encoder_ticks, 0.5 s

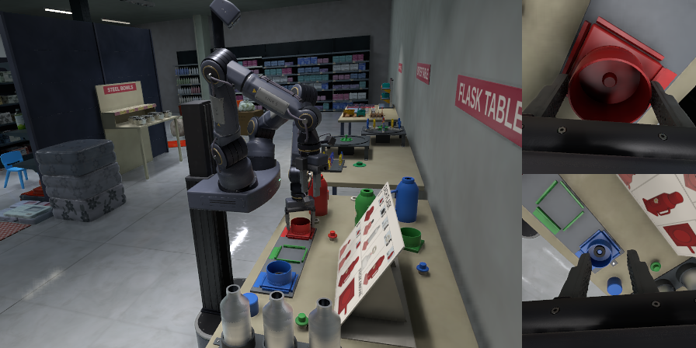R joints 36 13 21 105 -28 59 -57, 394 -368 307, 1 0 -100, 82 -57 0, 41. L joints -42 74 2 105 -47 23 24, 300 -90 44, 0 1 -100, -91 -41 0, 92. Torso joints 584. Base. Camera 572 -1365 690, -30 90 -30, 95 30 -6
2457,2196,2284,3247,1733,2724,1395,41,1566,2891,2068,3238,1508,2304,2325,92,584,0,0,2048

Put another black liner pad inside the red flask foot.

2457,2196,2284,3247,1732,2723,1395,41,1598,2750,2126,3310,1535,2387,2305,92,584,0,0,2048
